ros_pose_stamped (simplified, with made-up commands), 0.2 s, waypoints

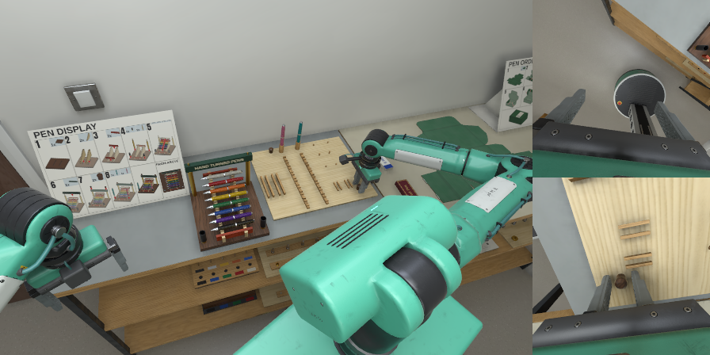R 399 -559 27, 0 1 -100, 93 -37 0, 32. L 426 281 331, 0 0 -100, 0 -100 0, 110. Camera 45 201 915, 50 -44 -75, -63 -78 4
right_pose: {position: {x: 0.3988, y: -0.5590, z: 0.0268}, orientation: {x: -0.829, y: -0.560, z: -0.001, w: 0.003}}
right_gripper: {position: 0.0321}
left_pose: {position: {x: 0.4260, y: 0.2814, z: 0.3306}, orientation: {x: -1.000, y: 0.000, z: 0.001, w: 0.001}}
left_gripper: {position: 0.1100}

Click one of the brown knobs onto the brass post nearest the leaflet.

right_pose: {position: {x: 0.3987, y: -0.5589, z: 0.0250}, orientation: {x: -0.829, y: -0.560, z: -0.001, w: 0.002}}
left_pose: {position: {x: 0.4259, y: 0.2815, z: 0.3306}, orientation: {x: -1.000, y: 0.000, z: 0.001, w: 0.000}}
